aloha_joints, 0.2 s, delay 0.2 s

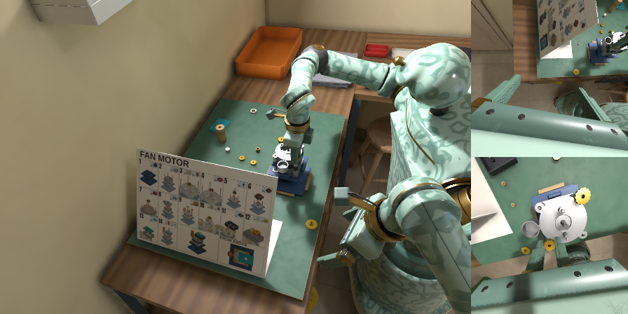R joints 119 15 -85 97 -116 120 60, 471 -17 993, 0 0 -100, -30 -95 0, 21. L joints 140 83 -75 122 -108 124 -26, 401 340 1135, 43 -26 -86, -50 -87 1, 110. Torso joints 201. Base. Camera 506 686 1728, 15 -68 -72, -99 -10 -11
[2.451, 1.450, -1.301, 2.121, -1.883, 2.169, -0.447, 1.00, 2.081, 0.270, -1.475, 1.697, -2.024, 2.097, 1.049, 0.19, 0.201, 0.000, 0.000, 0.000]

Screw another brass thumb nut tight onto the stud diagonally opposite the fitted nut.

[2.450, 1.451, -1.302, 2.122, -1.882, 2.166, -0.445, 1.00, 1.991, 0.256, -1.371, 1.697, -2.185, 2.242, 1.967, 0.00, 0.202, 0.000, 0.000, 0.000]
